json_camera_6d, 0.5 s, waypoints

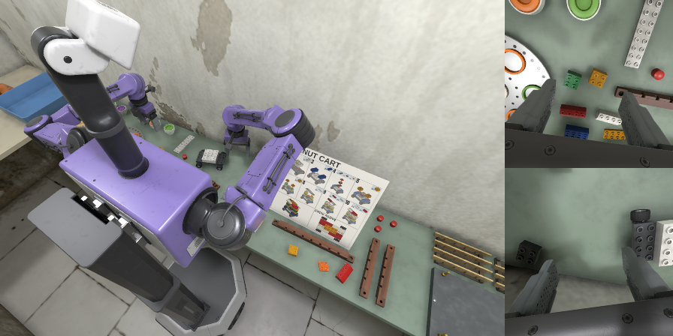R -64 -68 1063, 0 61 79, -100 -7 6, 78. L -461 -196 1093, 1 61 79, 87 39 -31, 78. Base. Camera 896, 0 -61 -79
{"right": {"position": [-0.064, -0.068, 1.063], "rotation": [-0.095, 0.791, -0.604, -0.995, -0.075, 0.058], "gripper": 0.078}, "left": {"position": [-0.461, -0.196, 1.093], "rotation": [0.499, -0.688, 0.527, 0.867, 0.390, -0.311], "gripper": 0.078}, "base": [0.000, 0.000, 0.000]}

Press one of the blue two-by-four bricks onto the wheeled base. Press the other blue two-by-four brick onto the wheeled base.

{"right": {"position": [-0.064, -0.068, 1.063], "rotation": [-0.092, 0.791, -0.605, -0.996, -0.073, 0.057], "gripper": 0.078}, "left": {"position": [-0.462, -0.196, 1.092], "rotation": [0.499, -0.688, 0.527, 0.867, 0.390, -0.311], "gripper": 0.078}, "base": [-0.045, 0.000, -0.004]}
